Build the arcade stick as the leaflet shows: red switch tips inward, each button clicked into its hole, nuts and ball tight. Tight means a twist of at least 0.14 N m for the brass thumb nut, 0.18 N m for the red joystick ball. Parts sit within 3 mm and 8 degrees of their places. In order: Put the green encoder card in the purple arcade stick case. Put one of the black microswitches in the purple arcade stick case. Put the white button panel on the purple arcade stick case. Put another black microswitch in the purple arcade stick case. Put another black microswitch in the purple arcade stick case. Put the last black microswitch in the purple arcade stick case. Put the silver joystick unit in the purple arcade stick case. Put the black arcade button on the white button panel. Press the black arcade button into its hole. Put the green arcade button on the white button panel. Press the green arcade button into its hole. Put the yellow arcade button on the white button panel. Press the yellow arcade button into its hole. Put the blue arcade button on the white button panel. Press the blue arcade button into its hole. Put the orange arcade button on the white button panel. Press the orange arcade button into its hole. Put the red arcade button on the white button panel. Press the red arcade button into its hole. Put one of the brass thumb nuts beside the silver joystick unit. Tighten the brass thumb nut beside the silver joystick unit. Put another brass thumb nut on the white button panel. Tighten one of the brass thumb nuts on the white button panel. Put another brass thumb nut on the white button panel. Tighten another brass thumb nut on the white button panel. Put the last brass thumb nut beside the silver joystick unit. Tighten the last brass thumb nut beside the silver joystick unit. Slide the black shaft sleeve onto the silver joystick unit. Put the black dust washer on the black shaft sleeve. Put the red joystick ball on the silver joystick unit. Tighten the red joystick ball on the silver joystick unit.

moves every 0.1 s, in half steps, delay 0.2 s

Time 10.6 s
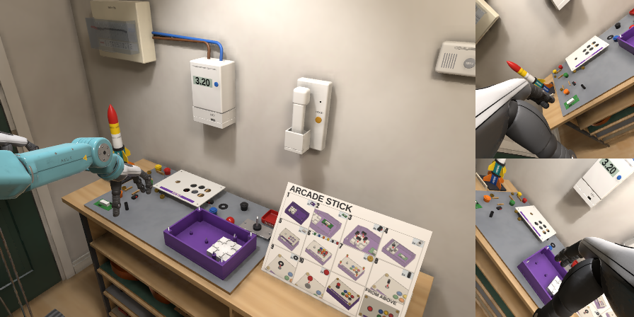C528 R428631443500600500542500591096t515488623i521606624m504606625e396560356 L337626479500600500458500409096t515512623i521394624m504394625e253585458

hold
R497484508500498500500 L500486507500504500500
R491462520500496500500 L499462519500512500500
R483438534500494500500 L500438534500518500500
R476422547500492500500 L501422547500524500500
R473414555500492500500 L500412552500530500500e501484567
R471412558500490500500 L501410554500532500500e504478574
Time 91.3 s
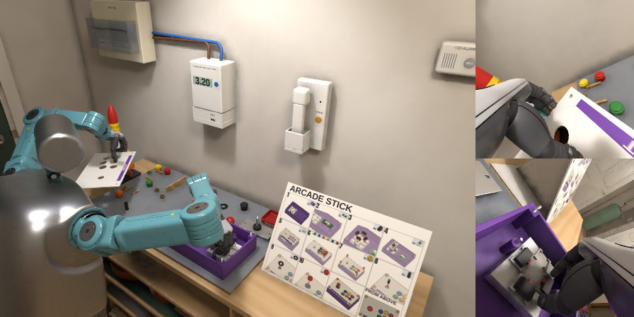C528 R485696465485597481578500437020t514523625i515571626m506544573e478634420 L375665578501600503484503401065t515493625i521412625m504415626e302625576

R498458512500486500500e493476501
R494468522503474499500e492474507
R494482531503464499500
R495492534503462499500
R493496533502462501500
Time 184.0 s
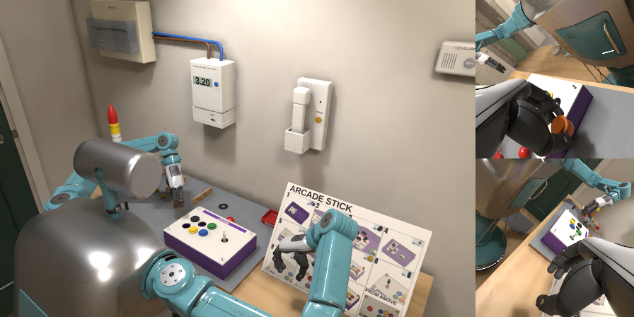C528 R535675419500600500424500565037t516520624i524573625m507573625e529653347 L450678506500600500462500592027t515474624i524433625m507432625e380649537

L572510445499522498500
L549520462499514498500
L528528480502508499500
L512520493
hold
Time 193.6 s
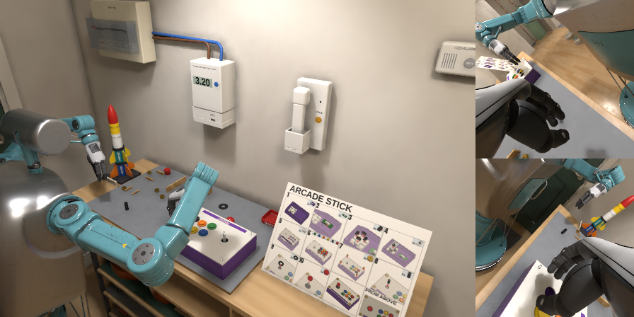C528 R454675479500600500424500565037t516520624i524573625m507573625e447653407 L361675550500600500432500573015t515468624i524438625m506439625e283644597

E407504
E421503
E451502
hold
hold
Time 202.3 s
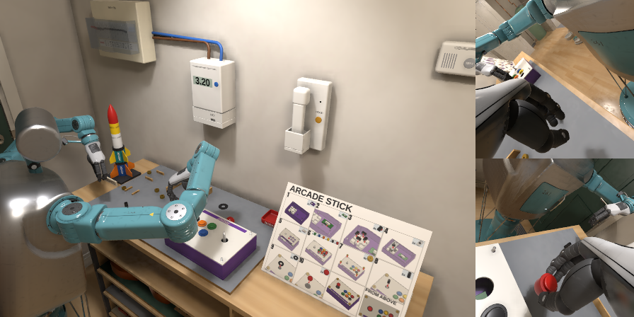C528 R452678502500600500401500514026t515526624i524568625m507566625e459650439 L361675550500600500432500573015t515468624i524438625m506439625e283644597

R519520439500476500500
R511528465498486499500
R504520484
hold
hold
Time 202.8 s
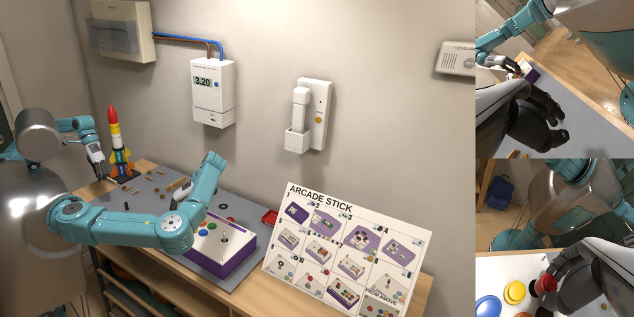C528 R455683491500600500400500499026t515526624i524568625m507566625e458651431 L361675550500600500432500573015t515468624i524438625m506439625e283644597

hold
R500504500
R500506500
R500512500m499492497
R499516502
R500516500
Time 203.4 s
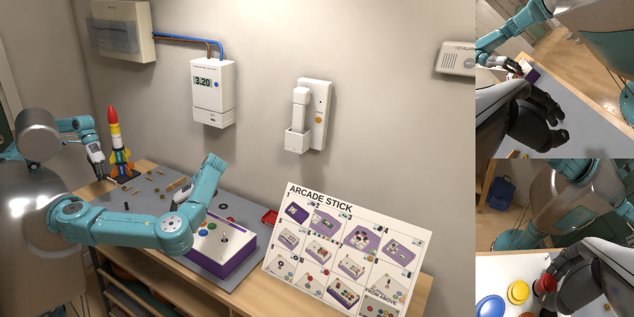C528 R455684491500600500400500499026t515526624i524568625m507566625e458651431 L361675550500600500432500573015t515468624i524438625m506439625e283644597

R500516500
hold
R500504500
hold
hold
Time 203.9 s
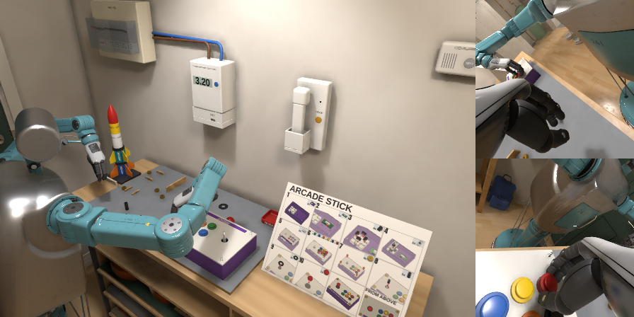C528 R455687491500600500400500499026t515526624i524568625m506566625e458652430 L361675550500600500432500573015t515468624i524438625m506439625e283644597

Rt500506499i500497500m500496499
Rt501500500i500499500m500499500
Rt500499500i500501500m500501500
Rt500499500i500502500m500502500
Rt500498500i500503500m500502500
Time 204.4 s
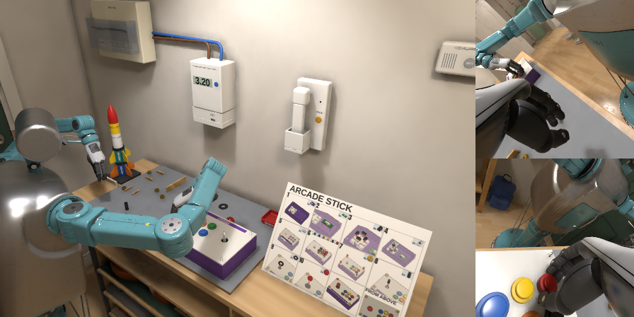C528 R455687491500600500400500499029t516524624i524569625m506567626e458652430 L361675550500600500432500573015t515468624i524438625m506439625e283644597

Rm500502500
hold
Rm500503500
R498496499t500501500i500499500m500501500
R499492497
R499490497t500505500i500495500m500495500
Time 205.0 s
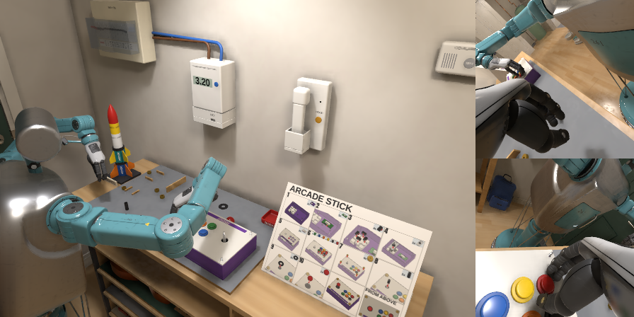C528 R455687491500600500400500499034t516522624i524571625m506571626e458652430 L361675550500600500432500573015t515468624i524438625m506439625e283644597

R501490498t500504499i499498499m500497499
R500492500t499502500i500498500m500498500
Rt500502500i500499500m500498500
Rt500506499i500496500m500496499
Rt500503500i500497500m500496500
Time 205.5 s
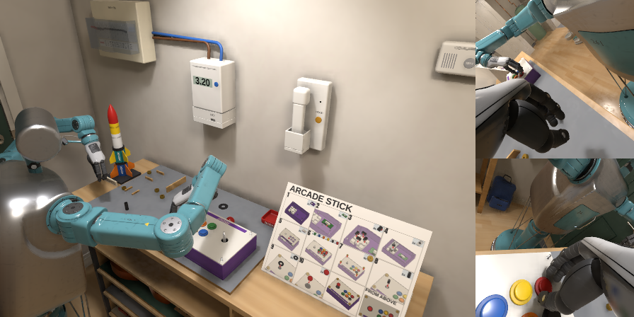C528 R455685490500600500400500499026t515526624i524568625m506567625e458652430 L361675550500600500432500573015t515468624i524438625m506439625e283644597

Rt500503500i500496500m500496500
Rt500502501i500496501
Rt499500500i499500500m500499500
Rt500505499i499497499m500497499
Rt500501500i500498500m500499500
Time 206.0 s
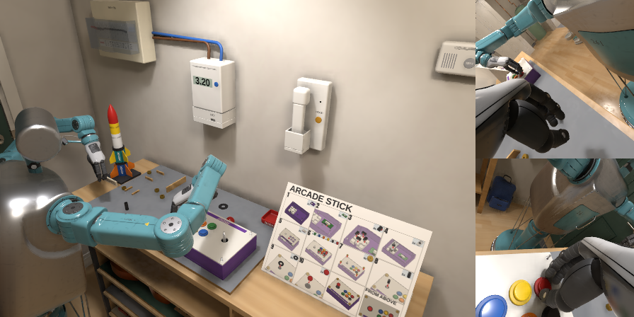C528 R455685490500600500400500499016t515531624i523563625m506562625e458652430 L361675550500600500432500573015t515468624i524438625m506439625e283644597

Rt500504499i500496499m500498499
R500504500t501507498i500495499m500497499
R500510500t500499500i500501500m500501500
R500512500
R500510500
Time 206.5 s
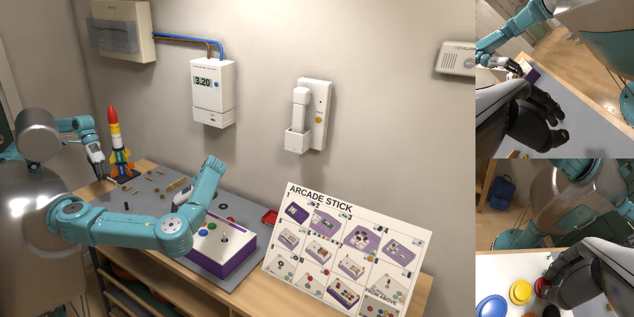C528 R455686490500600500400500499007t516537623i523558624m506559624e458652430 L361675550500600500432500573015t515468624i524438625m506439625e283644597

R500512500
R502512501t500502500i500498500m500501502
R503512499t500506499i500496499m500500501
Rt500507498
Rt500506498
Rt500504499
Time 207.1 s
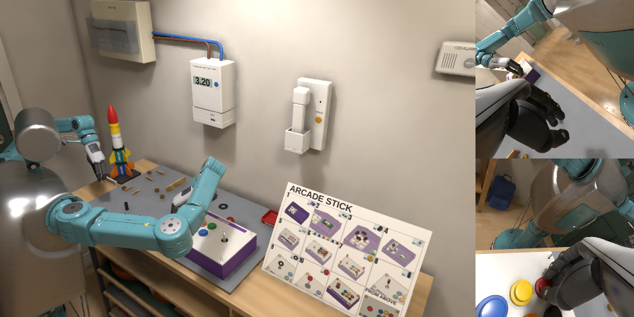C528 R455686490500600500400500499009t515534624i523559625m506558623e458652430 L361675550500600500432500573015t515468624i524438625m506439625e283644597

R502508501t500502500i499500500m500501502
R502488501
R498466508500502500500i500500501
R481464537500510500500t500499500i501501500
R465478570500520500500t500496501i501503501m500503501
R457494588500526500500t500494501i501505500e509490549
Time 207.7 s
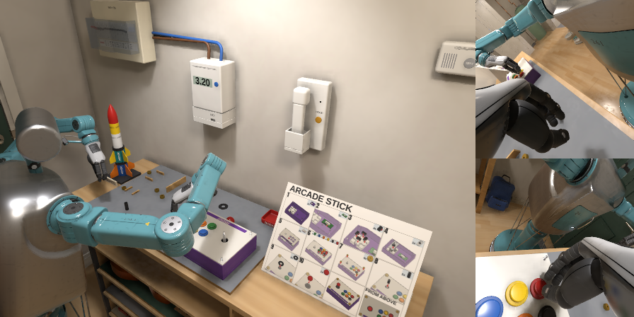C528 R452681496500600500400500504007t515536623i523558625m506560625e458651433 L361675550500600500432500573015t515468624i524438625m506439625e283644597

R453504591500528500500t500494501m501504500e507490548
R452512592500528500500i500503500e506496554
R452516592502528501500t500497500i500502500m500502500e504502553
R452520592502528501500t500498500i500502500m500502500e501502554
R452522592502528501500t500497500i500503500m500503500e499502557
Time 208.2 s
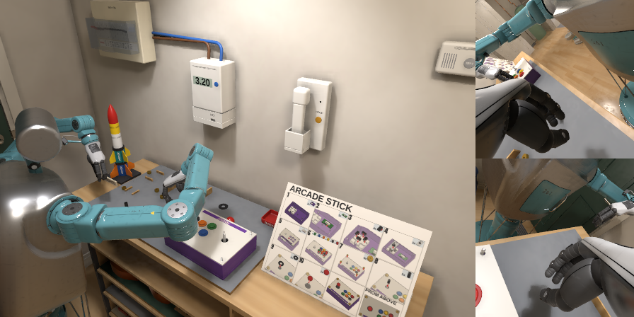C528 R441682518500600499404500526018t515530624i524564625m507564625e460650447 L361675550500600500432500573015t515468624i524438625m506439625e284644597

R454524593502528501500m500502500e498502561
R455526592502528501500t500497500i500502500m500502500e495502562
R455528592503528499500
R454530589501526498500i500502500m500502500
R459534580501524498500i500501500
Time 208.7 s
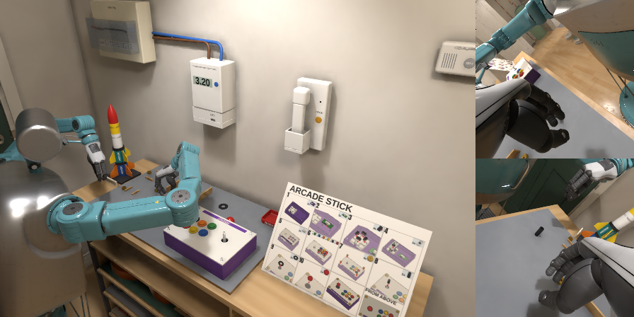C528 R428689542500600499413500550025t515526624i524567625m506567625e459650464 L361675550500600500432500573015t515468624i524438625m506439625e284644597

R465536570503520499500
R476536546502514501500
R488534525502508501500e495508513
R496522511503504499500
hold
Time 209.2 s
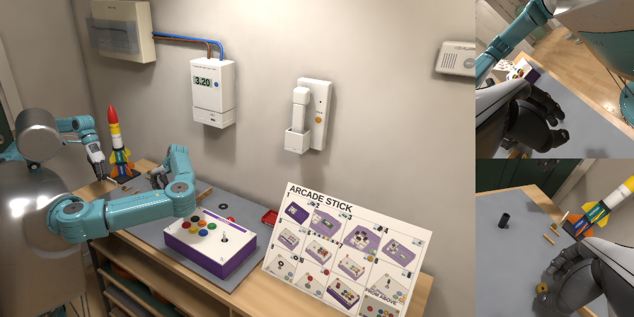C528 R420698557499600499422500562027t515526624i524568625m506568625e456653475 L361675550500600500432500573015t515468624i524438625m506439625e284644597

hold
hold
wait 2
R500512500
R502524501
R502526501
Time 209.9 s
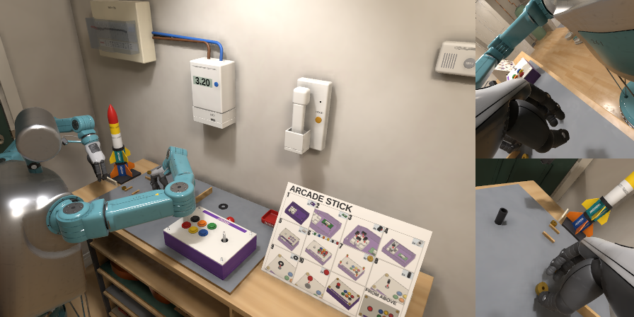C528 R420700558500600500422500563027t515526624i524568625m506568625e455653475 L361675550500600500432500573015t515468624i524438625m506439625e283644597

R499520502
R499512502
hold
hold
Rt500502500i500498500m500498500
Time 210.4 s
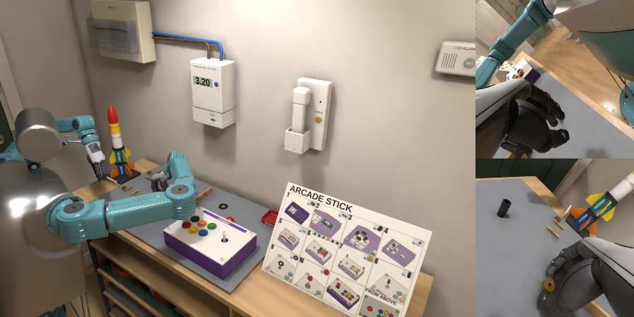C528 R420704558500600500422500563027t515526624i524568625m506568625e455656476 L361675550500600500432500573015t515468624i524438625m506439625e283644597

Rt500504500i500496500m500495500
Rt500504500i500496500
Rt500504500i500496500m500495500
Rt500503500i500496500m500495500
Rt500503500i500496500m500495500
Rt500499500i500495500m499500500
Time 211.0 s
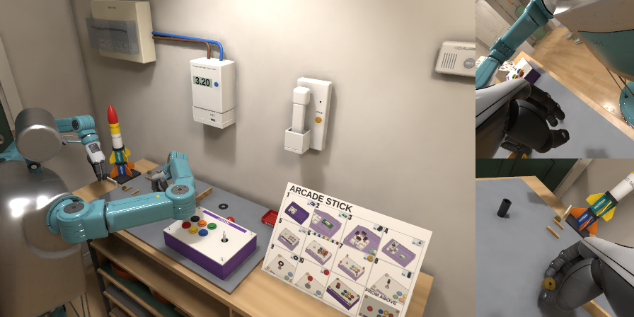C528 R420704558500600500422500563016t515531624i524562625m507561625e455656476 L361675550500600500432500573015t515468624i524438625m506439625e283644597

Rt500503499i499499499m500499499
Rt501509497i499498499m500496498
Rt501512497i499497499m500495498
Ri499496499
Ri499495498
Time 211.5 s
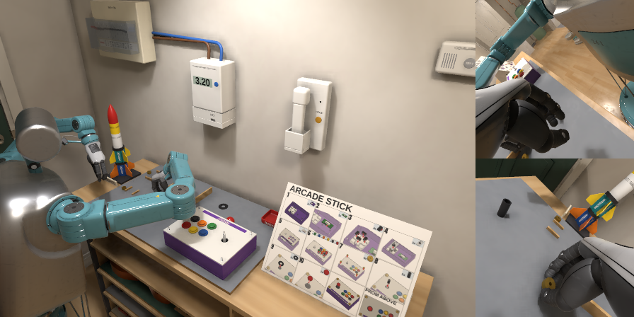C528 R420704558500600500422500563013t515532624i524561625m506560625e455656476 L361675550500600500432500573015t515468624i524438625m506439625e283644597

Rm500495498
hold
hold
R502474497
R507450488
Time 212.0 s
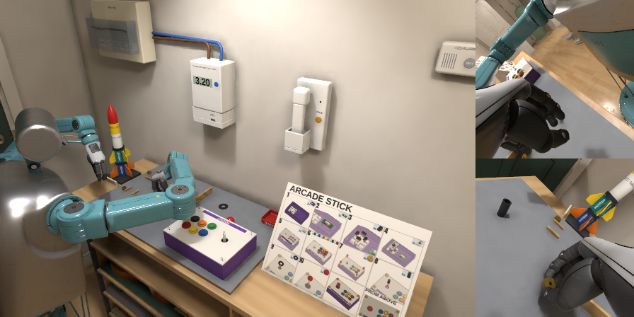C528 R420704558500600500422500563013t515532624i524561625m506560625e455656476 L361675550500600500432500573015t515468624i524438625m506439625e283644597

R525446461500502500500
R542456430500504500500e520478429
R552464412499504502500t501510497i499495499e519482410
R554468409499504502500t501511497m499494498
R554472409498504499500t501513496i499494498
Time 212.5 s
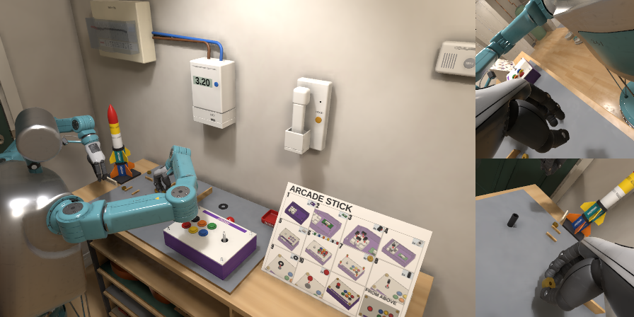C528 R428692545500600500424500565013t515532624i524561625m506560625e459650462 L362675550500600500432500573015t515468624i524438625m506439625e284644597

R557476408498504499500t501514496i499493498m500493497
R557478408497504501500i499492498
R556480405499504502500m500493497
R556482405500504500500
R558482406498504499500
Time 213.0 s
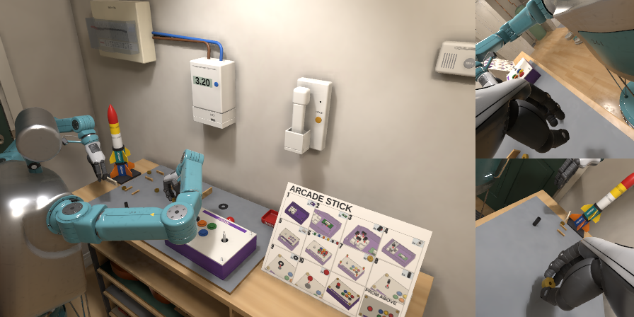C528 R443685520500600500426500568012t515533624i524561625m507560625e459651437 L361675550500600500432500573015t515468624i524438625m506439625e283644597

R558482406497504501500
R558484406497504501500
R556484405500504500500
R556486405500504500500
R558488406498504499500
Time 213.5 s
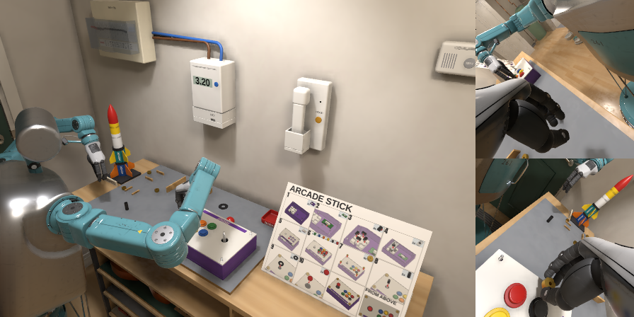C528 R458681495500600501429499571012t515533624i524561625m506560625e453652417 L361675550500600500432500573015t515468624i524438625m506439625e283644597

R558490406498504499500
R558490406497504501500
R558490406497504501500
R558492406498504499500
R558494406498504499500
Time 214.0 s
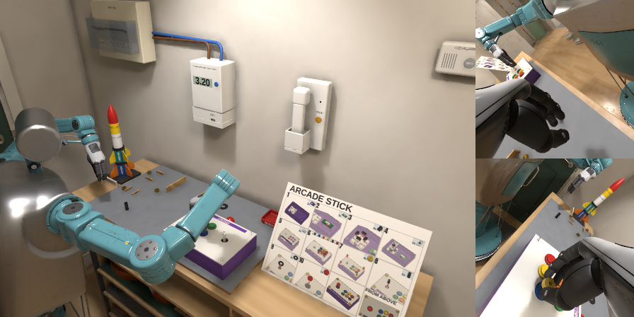C528 R475677467500600500432499574012t515533624i524561625m506560625e447652407 L361675550500600500432500573015t515468624i524438625m506439625e283644597

R555502412498504499500
R548508424498504499500
R532518447
R519526471
R510520487
